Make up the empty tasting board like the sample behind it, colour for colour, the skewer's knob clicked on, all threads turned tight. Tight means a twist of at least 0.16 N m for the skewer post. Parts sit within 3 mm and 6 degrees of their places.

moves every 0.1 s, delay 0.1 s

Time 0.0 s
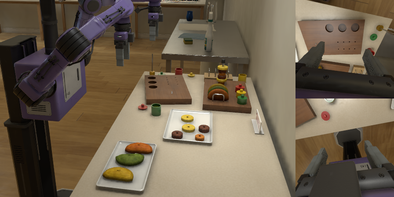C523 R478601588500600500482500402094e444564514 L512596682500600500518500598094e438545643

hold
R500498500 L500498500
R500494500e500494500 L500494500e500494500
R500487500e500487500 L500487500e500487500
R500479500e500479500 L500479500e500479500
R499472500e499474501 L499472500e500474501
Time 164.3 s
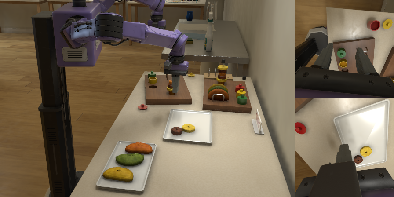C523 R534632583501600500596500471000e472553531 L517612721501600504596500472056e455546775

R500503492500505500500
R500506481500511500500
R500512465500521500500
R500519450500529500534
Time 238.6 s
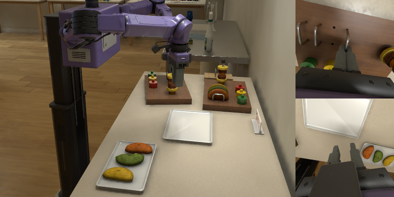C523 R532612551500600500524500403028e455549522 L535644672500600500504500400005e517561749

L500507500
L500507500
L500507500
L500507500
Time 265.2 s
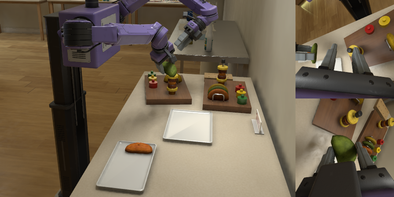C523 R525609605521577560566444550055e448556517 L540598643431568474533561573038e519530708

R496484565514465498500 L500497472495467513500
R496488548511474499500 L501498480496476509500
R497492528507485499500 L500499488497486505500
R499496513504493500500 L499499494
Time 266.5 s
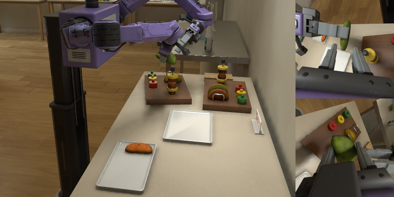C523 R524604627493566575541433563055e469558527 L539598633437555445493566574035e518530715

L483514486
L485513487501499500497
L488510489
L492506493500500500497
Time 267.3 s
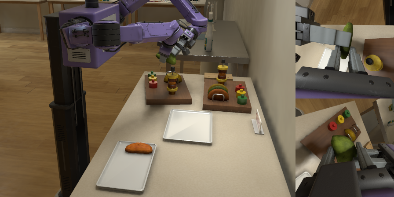C523 R524604627493566575541433563055e469558527 L532603627438556445493566575023e519530711

hold
hold
R500500500500500500517
hold
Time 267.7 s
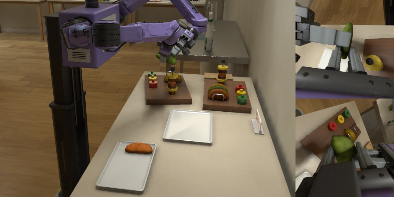C523 R524604627493566575541433563055e469558527 L532603627438556445493566575022e519530711

hold
L500500500500500500497
L500500500500500500496
R500496497 L500500500500500500508
R500492492
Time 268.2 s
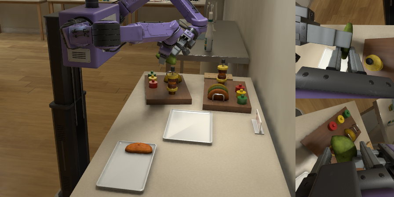C523 R524604627493566575541433563072e469558527 L532604627438556445493566575020e519530711

R501485484
R503482475499502500500 L500500501
R509490462496513500500 L501500507502499498500
R515501450492527501500 L503500517506499496500
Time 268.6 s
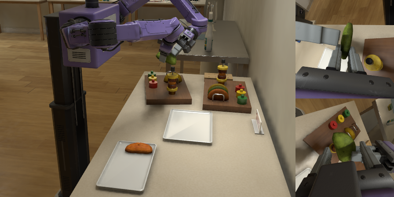C523 R525600622494567574541434562072e467557525 L532604627438556445493566575020e519530711

R517512441489538502500 L505500534512498492500
R516516436487543503500 L507502550518497489500
R512518433487545504500e454499485 L510509561522496486500
R509520431487545505500e457503487 L511518567524496486500
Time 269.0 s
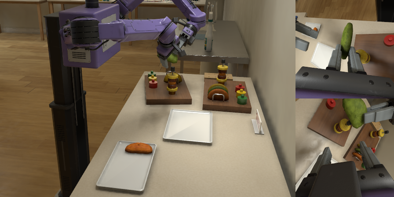C523 R530602606517574565562441551072e453555519 L534604635443565450495558581020e514525714

R505522428488545507500e460508489 L512529568524497486500
R500524426489545509500 L512537567524497487500
R495525425491545510500 L513542566524497487500
R489526426492546511500 L512543565525497488500
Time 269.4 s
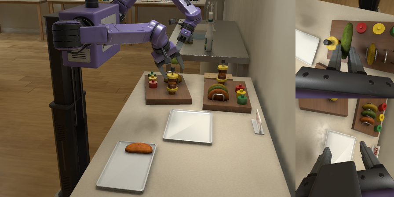C523 R531610580540584537586452516072e440557516 L538613659458586469499533594020e506517715

R483527428493546512500 L511542563524497489500
R478528429494546513500 L509540558522497490500
R474529431496545514500 L507533546517498492500
R471531434497545514500 L506525533512498494500
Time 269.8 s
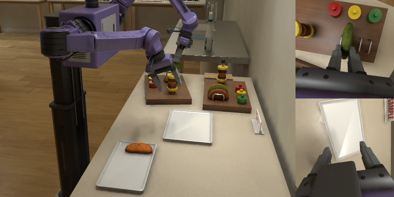C523 R526619557540591511589464473072e430562514 L542627679470595491498509600020e504515709

R468532438499545514500 L503515519507499496500
R465533442501545514500
R463534446503545514500 L500502503502500499500
R461535450504545514500
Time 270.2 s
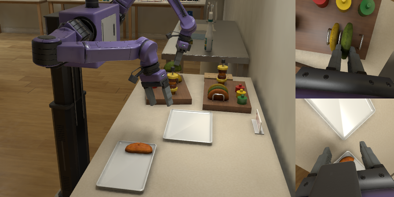C523 R516629537527596494570476432072e422569514 L543632685474597498497501600020e505515705

R461536454506545513500
R462537458507545512500
R464537463509544511500
R467535468509541509500
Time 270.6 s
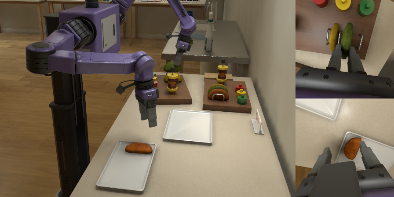C523 R504640522510599492530490405072e416575515 L543632685474597499497500600020e505515705

R474529475508534507500
R481522482506525505500
R490513490503515503500
R495506496
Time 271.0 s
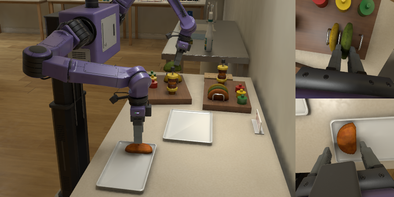C523 R495650514501600500494500400072e413579516 L543632685474597499497500600020e505515705

hold
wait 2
L500501500
L500504500
L500508500
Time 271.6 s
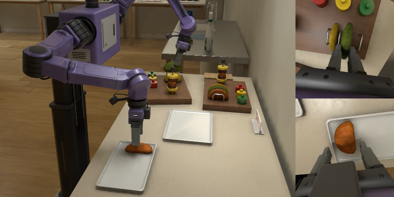C523 R495651514500600500490500401072e413579516 L543632685474597499497500600020e505515705

L500512500
L500516500
L500519500
L500521499
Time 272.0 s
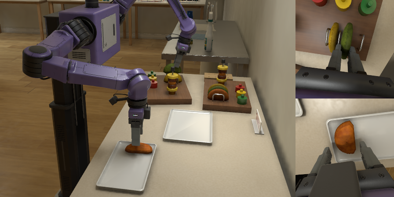C523 R495651514500600500490500400072e413579516 L543635685474597499497500600020e507517704

L500522500
L500520500
L500516500
L500511500
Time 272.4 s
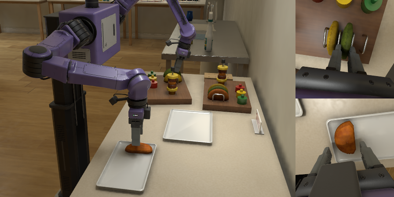C523 R495651514500600500490500400072e413579516 L543642685474597499497500600020e511521703

L499506500
L499503500
hold
hold
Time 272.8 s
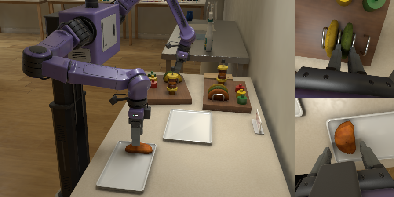C523 R495651514500600500490500400072e413579516 L543645685474597499497500600020e513522703

R500500500500500500497 L500501500500500500510
L500501500500500500505
R500500500500500500497
hold
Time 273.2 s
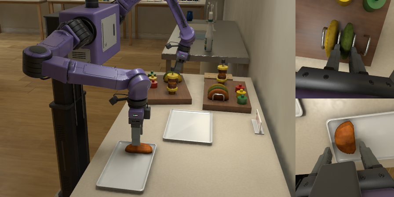C523 R495651514500600500490500400066e413579516 L543645685474597499497500600025e513523702

R499502500 L500497500
R498505500 L500492500
R497510500 L500484500
R497516500 L500473500
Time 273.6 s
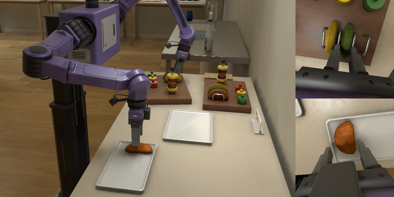C523 R494652514500600500490500400066e413579516 L543644685474597499497500600025e512522703

R498519500 L500461503
R498517499 L501450509
R499512499 L502442514
R499506500500501499500 L503438518
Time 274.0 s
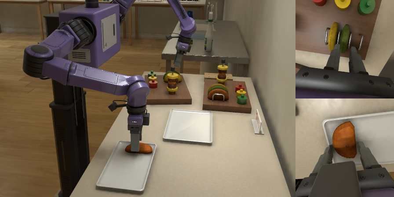C523 R494657514499600500490500400066e413578516 L543631686475597499497500600025e506516705

L503444518500500501500
L502456515
R500500500500500500500 L502471510
L501485505
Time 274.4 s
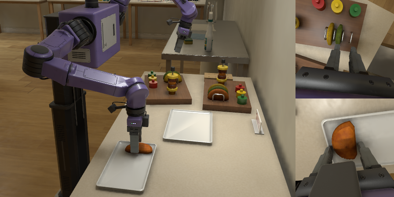C523 R494658514500600500489500401066e413578516 L544614692474597499497500600025e496509710

L501494502
hold
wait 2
R500501500
R500502501
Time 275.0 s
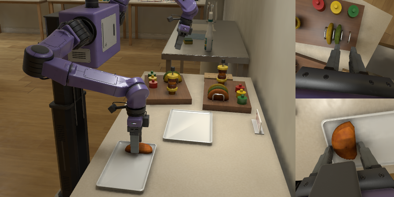C523 R494658514500600500489500401066e413578516 L544611693474597499497500600025e494508710

R500504501
R500505501
R500504500
hold
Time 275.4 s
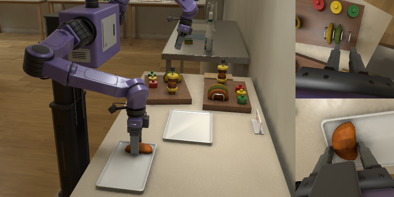C523 R494659514500600500489500401066e414578516 L544612693474597499497500600025e494508710

R500500500
hold
hold
hold
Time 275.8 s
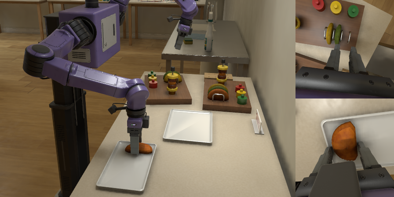C523 R494659514500600500489500401066e414578516 L544612693474597499497500600025e494508710

hold
hold
R500500500500500500497
hold
R500500500500500500497
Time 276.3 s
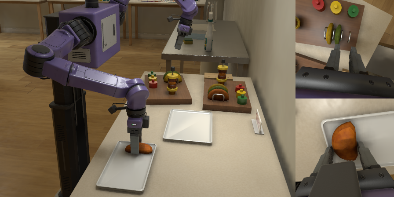C523 R494659514500600500489500401063e414578516 L544612693474597499497500600025e494508710

hold
R500500500500500500497
hold
R500500500500500500497
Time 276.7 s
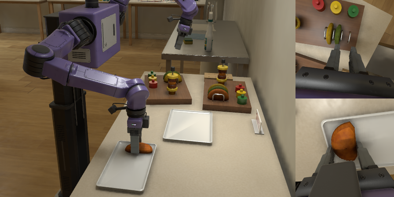C523 R494659514500600500489500401058e414578516 L544612693474597499497500600025e494508710

hold
hold
hold
R500495500500500500497 L498496493497499500500
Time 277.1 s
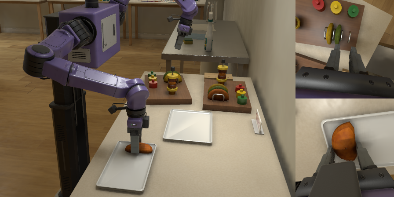C523 R494659514500600500489500401055e414578516 L544611693474597499497500600025e494508710

R500489501500500500496 L496492483493498499500
R503478508501499500508 L492484466486496498500
R505469518503498500500 L488477451480494497513
R509462534507496499508 L484473439475492497500
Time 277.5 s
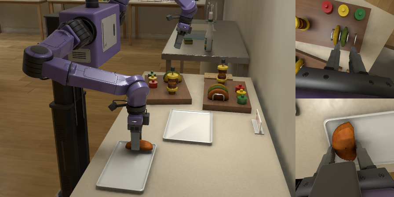C523 R494655515500600501490501401054e413579516 L543609686475596490494509599025e492507712

R513460549510495499500 L483471431471491496500
R516460560512494499500 L482473426469490496500
R518461566513494500500 L483475424468490495500
R518463569514493500500 L483479426469490495500
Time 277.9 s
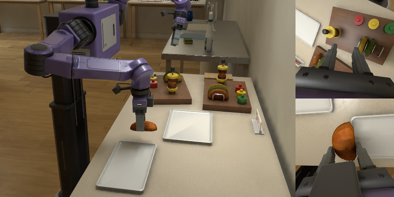C523 R498644527501600509494509401054e414577515 L538601667481591463487535593038e486506721

R519463571515493500500 L484483430470491495500
R519464572515493501500 L487487444475493495500
R519465573515493501500 L491491459482494496500
R519467573515493501500 L495495477489496498500
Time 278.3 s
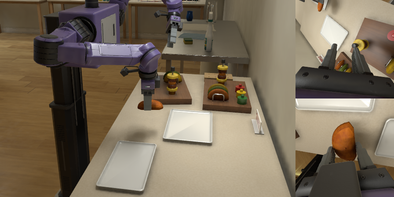C523 R504631553499597526503526403054e424568514 L532595642492573432481565573038e487509730

R520468573516493501500 L498498489494498499500
R519469574516493501500
R520470574516493501500e547473513
R519472575516493502500e549478516
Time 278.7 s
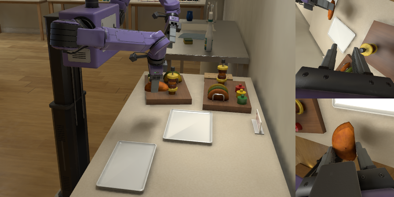C523 R511620576495591541510541409054e438557516 L531594638494568427480571568038e490511733

R520473576516493502500e550482519
R520475576516493502500e552486523
R520476576516493503500e552490526
R519478575516493503500e551495528
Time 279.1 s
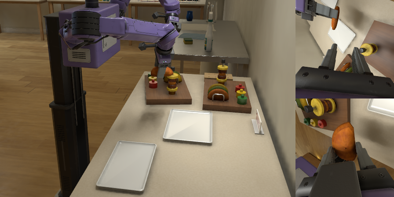C523 R517612600489583555516556419054e454550521 L532594638494568427480571568038e490511733

R518480571515493503500e548500528
R515485558512495502500e539502525
R511489543509496502500e528504519
R507494525506498501500
